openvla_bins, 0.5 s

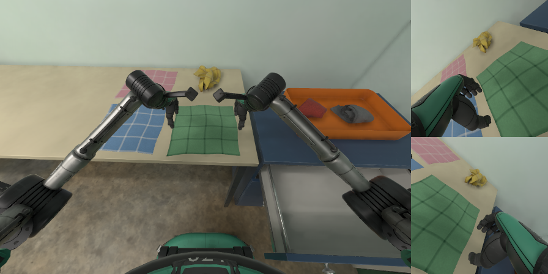R 123 -64 553, 0 61 79, 3 -79 61, 55, tips 15 12 124, 21 82 125, 4 82 125, -13 83 122, -27 85 109. L -118 -71 557, 0 61 79, -2 79 -61, 56, tips 15 -11 125, 21 -82 125, 4 -82 125, -12 -83 121, -28 -85 109. Base. Head 0 45. Camera 1284, 0 -61 -79

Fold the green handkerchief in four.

128 128 128 128 128 128 147 128 128 128 128 128 128 128 128 128 128 128 128 128 128 128 128 128 128 128 128 128 149 128 128 128 128 128 128 128 128 128 128 128 128 128 128 128 164 138 128 128 128
